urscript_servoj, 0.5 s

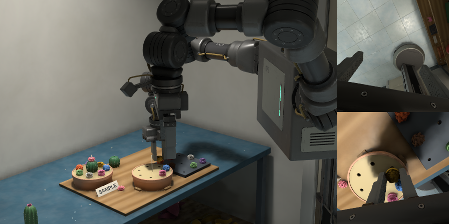R joints 93 54 -114 113 -69 -7 41, 442 -371 99, 0 0 -100, -96 -28 0, 26. L joints -30 143 38 97 -78 43 133, 487 400 451, 0 0 -100, 0 -100 0, 110. Torso joints 846. Camera 601 1545 897, -10 -95 -31, -99 11 -2
servoj([1.6170, 0.9402, -1.9875, 1.9738, -1.2078, -0.1183, 0.7209]) # right
rq_move(194) # right
servoj([-0.5184, 2.4930, 0.6604, 1.6911, -1.3621, 0.7464, 2.3128]) # left
rq_move(0) # left
set_torso([0.846])

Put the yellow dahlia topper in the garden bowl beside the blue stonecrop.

servoj([1.5569, 0.9284, -1.9940, 1.9328, -1.1619, -0.1569, 0.6878]) # right
rq_move(200) # right
servoj([-0.5192, 2.4943, 0.6610, 1.6905, -1.3619, 0.7467, 2.3135]) # left
